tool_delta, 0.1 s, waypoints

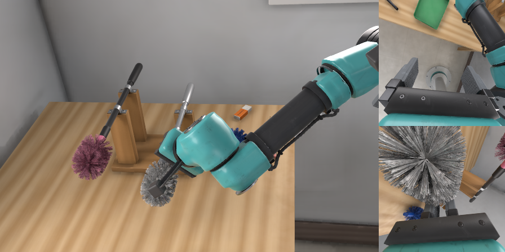R -107 648 777, -47 68 56, -75 -64 14, 15. L 259 431 559, -44 90 9, 6 -7 100, 94. Camera 1575, -6 59 81, 100 10 0

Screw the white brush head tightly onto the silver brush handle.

R499497500475499513486 L500500500
